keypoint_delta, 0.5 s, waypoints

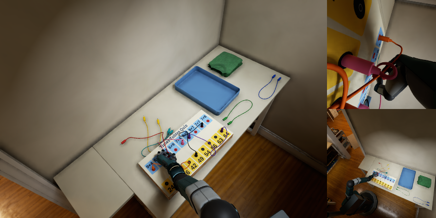R -55 1014 496, 23 50 84, -95 -6 30, 1, tips 18 35 107, 19 57 107, 7 45 63. Base. Camera 1098, -6 79 61, 100 8 0

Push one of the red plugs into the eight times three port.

R500502500496500502504501499t501513492i502488493m500500500 B500500500
